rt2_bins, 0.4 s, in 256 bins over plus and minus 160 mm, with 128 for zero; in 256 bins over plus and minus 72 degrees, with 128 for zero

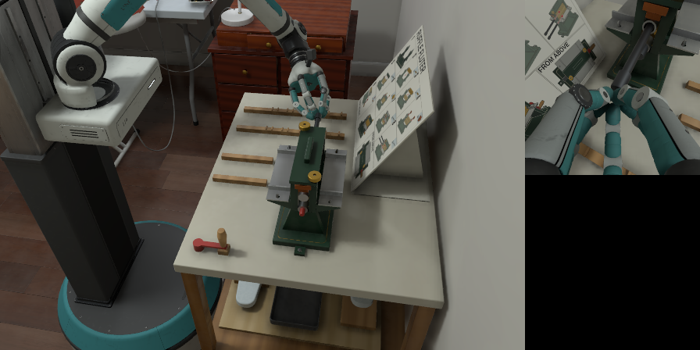R 634 120 122, 39 -79 -47, -70 8 -71, 10, tips 0 -11 147, 9 -1 146, 10 14 147, -6 9 147, -11 -4 148. Base. Camera 717 -917 835, -17 72 -67, 98 19 -5

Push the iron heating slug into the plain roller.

0 128 88 131 128 128 129 255 128 128 128 128 128 128 127 126 128 128 128 128 128 128 128 128 128 128
